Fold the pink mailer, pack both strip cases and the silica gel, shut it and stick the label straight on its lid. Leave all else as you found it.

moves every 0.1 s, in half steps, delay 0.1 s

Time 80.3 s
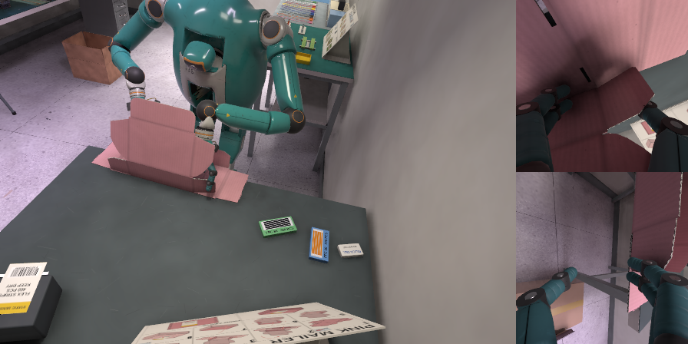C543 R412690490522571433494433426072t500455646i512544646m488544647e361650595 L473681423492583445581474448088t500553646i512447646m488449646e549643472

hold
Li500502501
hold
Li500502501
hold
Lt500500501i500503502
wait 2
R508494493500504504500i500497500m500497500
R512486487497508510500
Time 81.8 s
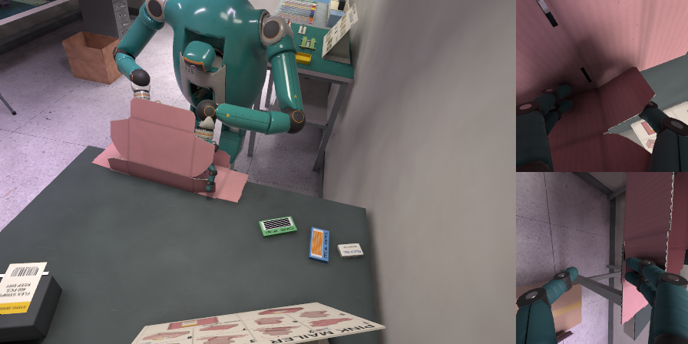C543 R414688484520570431491431428066t500457646i512541646m488540647e366656589 L473681423492584446581474448089t500554646i512448647m488449646e549644472

R498500471499494485500i500503500
R497500482m500507500
R499500492500498496500i500504500m500504500
R501500497i500505500
R501500497500500500500
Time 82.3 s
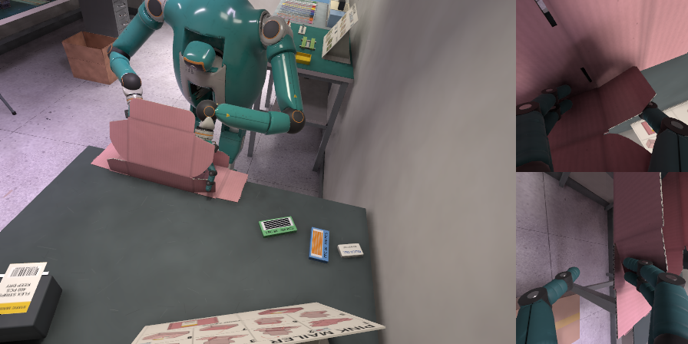C543 R414688479530567431488432428064t500459646i512538646m488541647e362653585 L473681423492583446582474448088t500553646i512448646m488449646e549644472

Ri500505500
Ri500505500
R500502496502500499500t500504500i500498501m500496500
R501502480503498490500t500511499i500490500m500488500
R502502465507496485500i500494500m500488500 Lt500499500
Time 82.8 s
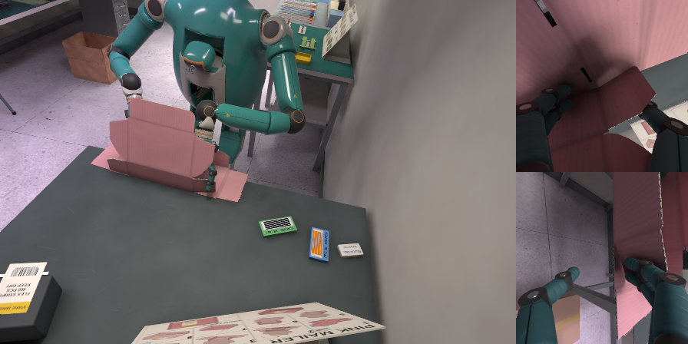C543 R414688479530567432488432428064t500459646i512539646m488541647e362653585 L473681423492583445582474448088t500553646i512448646m488449646e549644472

R504496455516490492500t500505500i500495500m500495500
R511488455529488502500
R523480459547500512500t500506499i500496500m500496499
R536476465564514516500t500513497i500492499m500490498
R546472470571528513500t500517495i500489498m500487497
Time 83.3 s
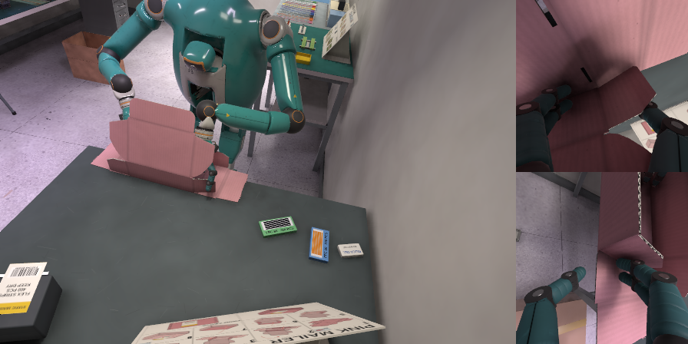C543 R416686470535578448489449415043t500469645i512527646m488531647e359649564 L473681423492583445582474448088t500553645i512448646m488449646e549644472

R555472477569534508500t500496501i500505501m500501501
R558482491546522504500i500510503
R558490501518508502500t500490503i500513503 Lt500499500
R549498511i500508501 Li500497501
R540496515t500501500i500505500 Li500493501
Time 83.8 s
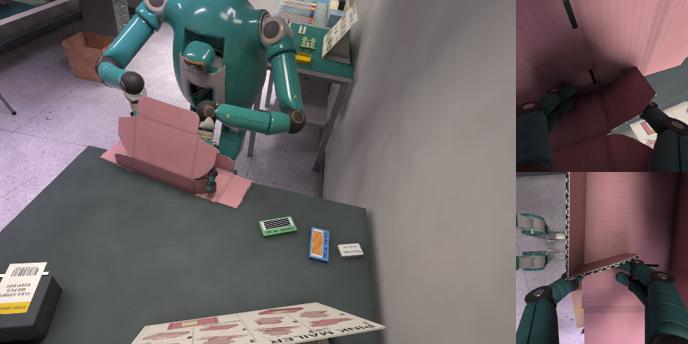C543 R429682467522596484474490404044t500467646i512529647m488528647e371646533 L473682423493583445581473448085t500553645i512455647m488449646e549644472

R529498515 Li500490501
R522500513t500505498i500496499m500498499 Li500488501
Rt500510497i500491498m500494498 Li500485501
R505500502t500515496i500487497m500490498 Li500484500
Rt500515496i500488497 Li500482500
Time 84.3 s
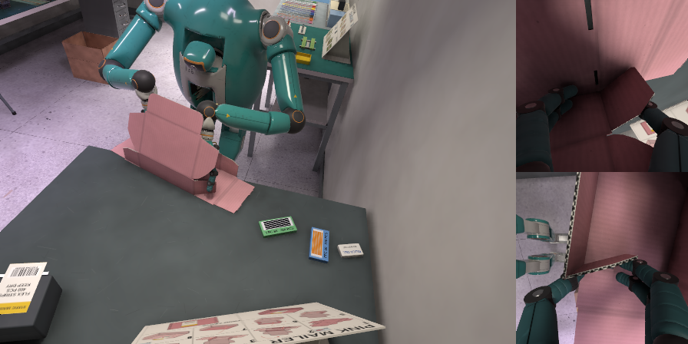C543 R435681471522596484474490404043t500468645i512530647m488527646e374647533 L473682423493583445581473448083t500553645i512457647m488449646e549643472

Rt500511498i500494499m500497500 Li500480499
Rt500505499m500498500 Li500479499
Rt500502500i500500501m500500501 Li500477498
Rt500501500i500502501m500501501 L500516500i500476498
Rm500502501 Li500474497
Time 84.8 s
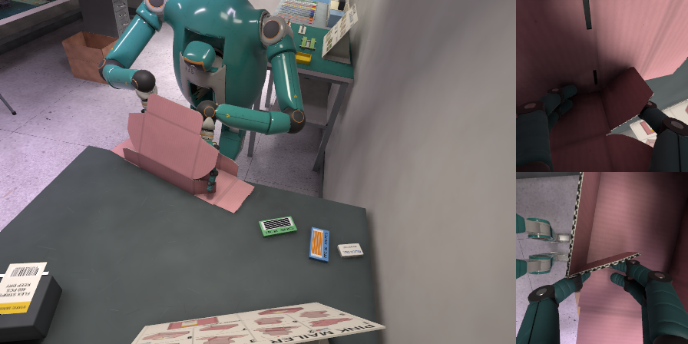C543 R435681471522596484474490404028t500475644i512521645m488519645e374647533 L474681422493583445581472449084t500553645i512456647m488449646e549643472

Rt500500501i500503501 Li500473497
Rt500499500m500502500 Li500472497
Rt500498500i500505501m500507500 Li500472496
Li500471496
Rt500499500i500504500 Li500471495
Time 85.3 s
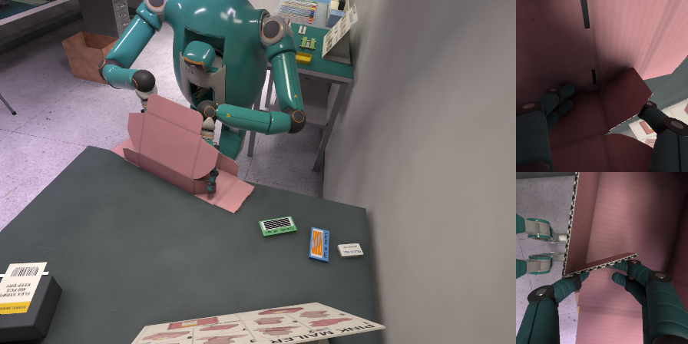C543 R435681471522596484474490404034t500473645i512524646m488523646e374647533 L474681422494583445581472449085t500553645i512453647m488449646e549643472

Lt500501500i500470495
Ri500502500 Li500470495
R503500497 Li500470495
Rt500499500
Li500471494
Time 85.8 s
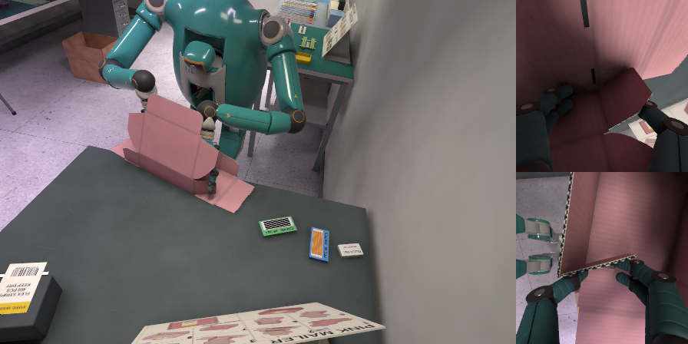C543 R435681471522596484474490404039t500471645i512527646m488528646e374647533 L474681422493583445582473449087t500553645i512450647m488449646e549643472

Li500471494
hold
R503500501m500501500
R503500507t500497501i500504501m500504501 Li500471493
R502502512t500493501i500507501m500507501
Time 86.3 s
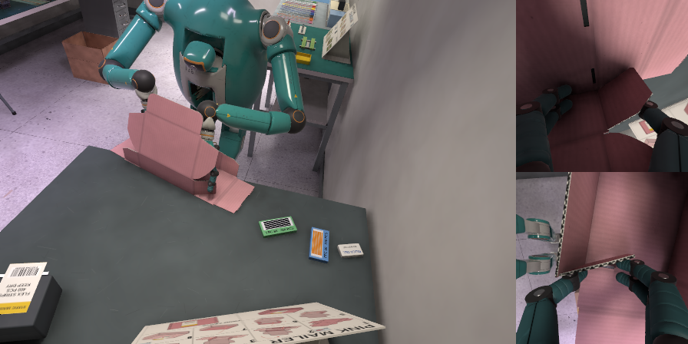C543 R435681471522596484474490404040t500471645i512528646m488528646e374647533 L474681422493583445582473449088t500553645i512449647m488449646e550643472

R502502512t500491500i500508500m500508500 Lt500499500i500471493
R501502508t500492500i500507500 Li500473494
R500502504t500497500i500505500 Li500474494
R503502503500508500500i500504500
R509502501500524500500 Li500475494
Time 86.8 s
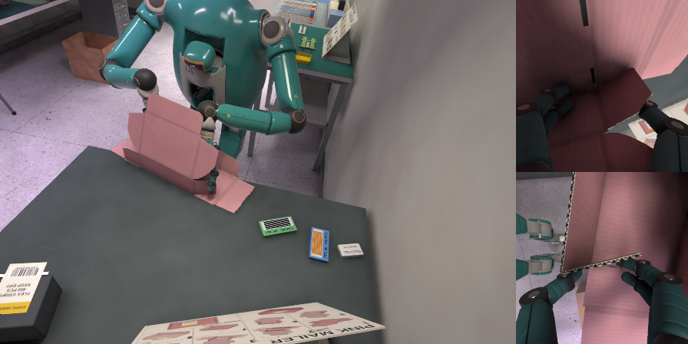C543 R436681474522596484474490404058t500462645i512537647m488536646e373648535 L474681422493583445582473449089t500553645i512446646m488449646e550643472

R512500498500538500500 Li500476495
R513500495500546500500
R515500494500546500500 Li500477495
R512502493501540502500i500500499
R508502493501528502500i500499500 Lt500500501i500478496
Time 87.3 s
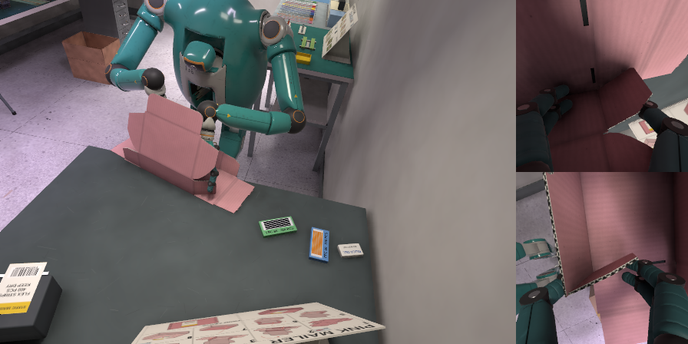C543 R439681473516596478444490418059t500462645i512539647m488537646e379653535 L474681422493583445582473449089t500553645i512445646m488449646e550643472

R503500497500514500500
R499500498
Ri500499500 Li500479496
Li500479497
Ri500498500 Lt500499500i500480497
Lt500499499
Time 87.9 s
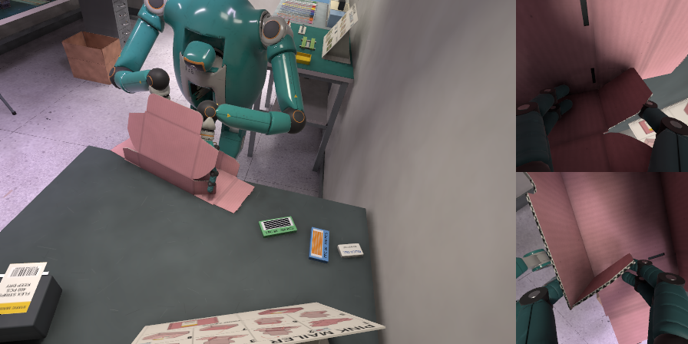C543 R440681472513596476433490426058t500462645i512538646m488537646e382654534 L474681422493583445582473449090t500554646i512446646m488449646e549643472

Li500480497
Li500481497
hold
hold
R497494499500502500500t500507500i500499500m500493500 Li500481497
R497492497t500512500i500500501m500488500
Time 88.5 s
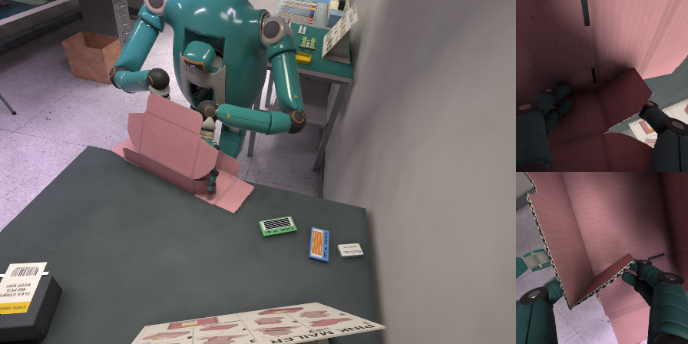C543 R440681472513596476434490426058t500462645i512537647m488537646e382654534 L474681422493583445582473449089t500553645i512446647m488449646e550643472

R498494494500498500500t500512500i500501500m500488500 Li500482497
R500498494500492500500t500498500m500488500
R502500493501488497500m500488500
R505500492501486497500m500488500e492490490 Li500483497
R503502492502484499500t500516497i500491499m500495498
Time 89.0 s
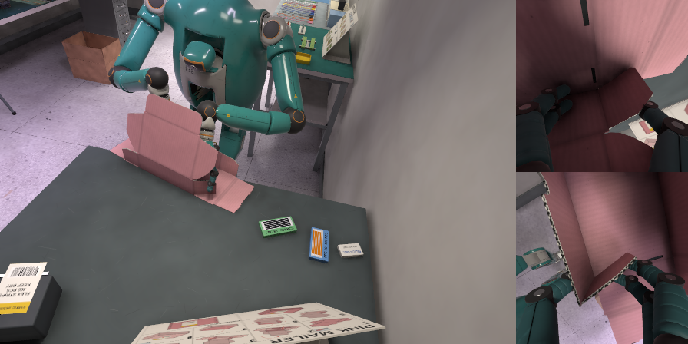C543 R440680471514596476437491423046t500466646i512538647m488521647e382653533 L474681422493583445582473449089t500553645i512446647m488449646e549643472

R501502491502482499500t500530491i500481497m500489494
R498502490502482499500t500537485i500474494m500484491 Lt500499501
R497500486501480497500t500527487i500479494 Li500484498
R497500486501480497500t500522490i500483495m500481492
R495498487501480497500t500515494m500480492 Li500485498
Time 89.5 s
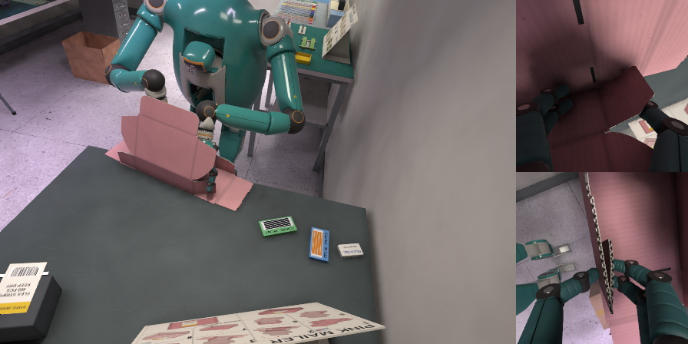C543 R440681470518596480448492415007t500489640i512518643m488509642e380650531 L473681421493583444582473450090t500554645i512446646m488449646e549644471

R494498485499478498500t500516494i500492498m500480491 Lt500498500i500486498
R494498485500478500500t500519492i500491497m500480490 Li500487498
R492498486502480499500t500521490i500490496m500480490
R492498486501484497500t500522490 Li500488498
R490498485499488498500i500489495 Li500489499
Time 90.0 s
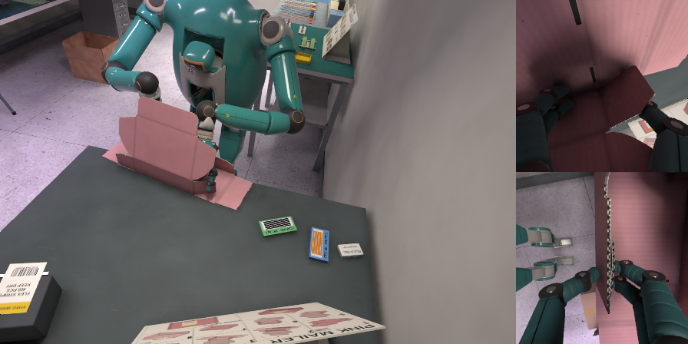C543 R438681468522597487468494405002t500489642i512511642m488505643e378647529 L473681422493582444582473450089t500553646i512445646m488449646e549644472

R491500486500490500500t500521489 Li500490499
R491500486500492500500t500520490i500489495m500482490
R494500489500494500500t500518492i500490496m500483491 Li500491499
R495500491t500517492i500491496m500484491 Li500492499
Rt500516493i500492496m500485492 Li500493500
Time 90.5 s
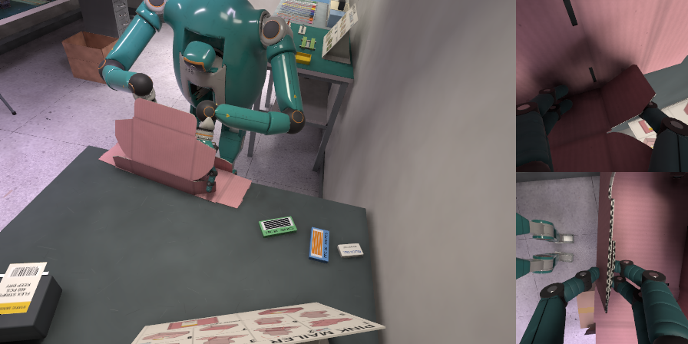C543 R436681467524597490477496403002t500489643i512512643m488504644e376645528 L473681422493582444583473450089t500553646i512444646m488449646e549644472

R497502493498500501500t500515493m500486492
Rt500514494i500493497m500487493 Li500494500
Rt500513495 Li500494500
Ri500494497m500488494 Li500495500
Rt500516493i500491495m500486492 Lt500501500i500500501m500501500
Rt500520490i500488494m500483490 L507512506t500496500i500503500m500505500
R498502494t500522489i500486493m500480489 L507504506t500485500i500511501m500512501
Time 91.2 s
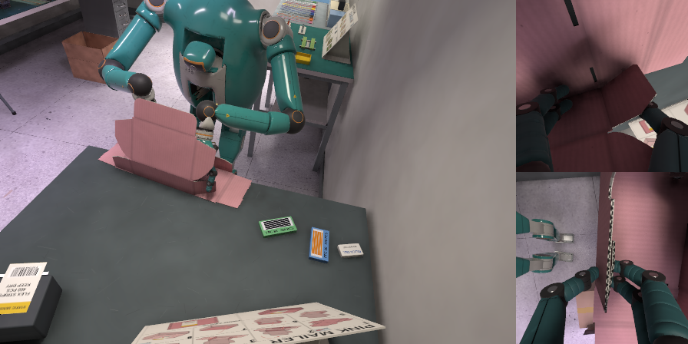C543 R436681466524596490478496403002t500489643i512512643m488504644e376645528 L473681422492583444583474450089t500554646i512446647m488449646e549644472

R493500494t500521490 L506500504500494494500t500476498i500517500m500518499
R488500496500500500500i500486493 L502496506499488496500t500481499m500513500
R484502498t500520491 L498492507499486498500t500511500i500495499m500491500
R484502498502500499500t500515494i500491496m500483491 L497492508t500520501
R487502499t500514494i500493497m500484492 L498498505501508502500t500521500
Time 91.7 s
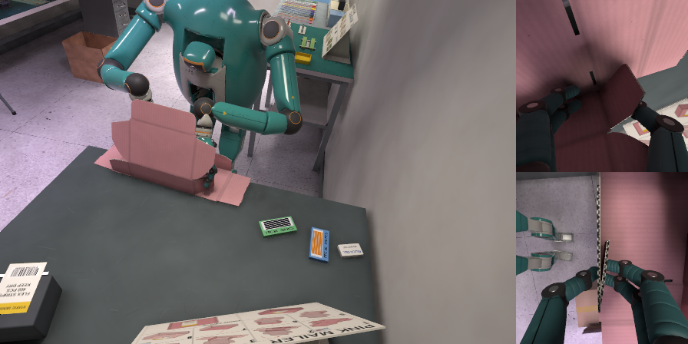C543 R433681465524597490478495403001t500489644i512510642m488505644e375645528 L474680424499583444585472456068t500542646i512457647m488458647e547644471

R494502500t500515493m500483491 L501502504501512502500t500513499i500496500
hold
Rt500513494i500495497m500484492 Lt500503499
R500500500500500500500t500512495 L500500500t500495500
Ri500496498m500485493 L500500500500500500500t500493500
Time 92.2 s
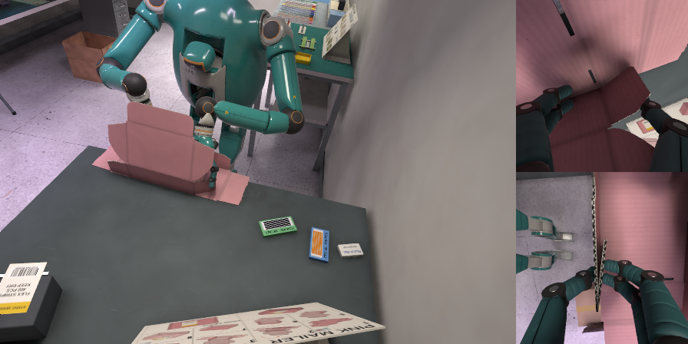C543 R432680465524597490478496403002t500488645i512509642m488505645e374644529 L473679424495583445583473452092t500559645i512450647m488451647e548644471

R496502500t500511495 L498500501501516504500t500492501
R492504501502502499500 L499502503501538508500t500494500
Rt500512495i500495498 L498502505501558515500t500495500
Rt500512496 L497504508502570516500t500496500
R498504501 L494504507504578516500
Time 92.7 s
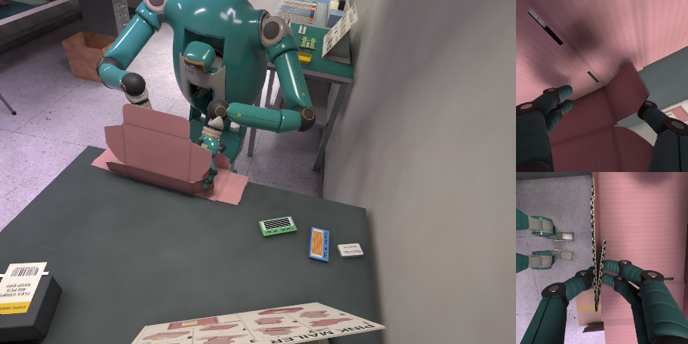C543 R431680465524597491478496403002t500488645i512509642m488505645e374644529 L472679425472582450566479428084t500551645i512450647m488450647e558641473

Ri500496499 L493504505504580516500
Rt500511496i500497499m500487494 L493502503503574518500t500499501
Rt500510496i500499499m500490495 L494500500502566516500e521468494
Rt500508497i500501500m500491496 L494502500501560515500t500500501
Rt500507497i500502501m500492497 L494508507501548513500
